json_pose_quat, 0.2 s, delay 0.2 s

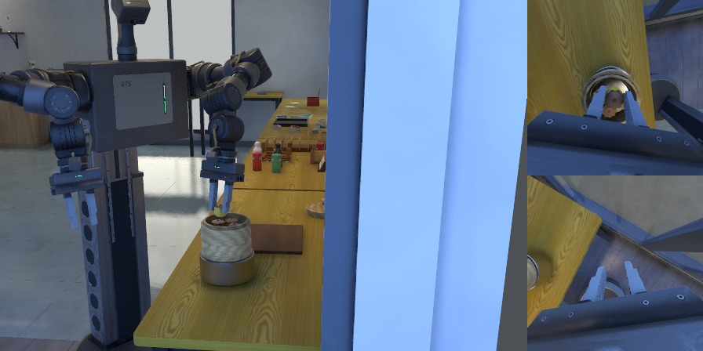R 461 -401 968, 29 -5 -95, -17 -99 0, 34. L 568 -72 951, 5 -19 -98, -97 -23 -1, 31. Camera 1577 -948 1382, -67 70 -25, 72 69 0
{"right": {"position": [0.461, -0.401, 0.968], "rotation": [0.014, 0.985, -0.085, 0.151], "gripper": 0.034}, "left": {"position": [0.568, -0.072, 0.951], "rotation": [0.060, 0.781, -0.617, 0.081], "gripper": 0.031}}

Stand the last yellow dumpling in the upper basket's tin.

{"right": {"rotation": [0.014, 0.985, -0.086, 0.151]}, "left": {"position": [0.567, -0.073, 0.936], "rotation": [0.058, 0.781, -0.617, 0.077]}}
